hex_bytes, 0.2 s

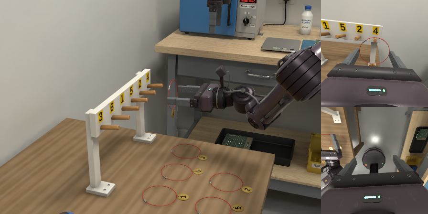R 187 331 1438, 0 100 0, 27 0 96, 110. L 51 493 1216, -94 8 34, 34 -1 94, 90. Camera 667, 0 40 92, 100 0 0

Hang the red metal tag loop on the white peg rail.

8008008008008008000008128019377EE896812345
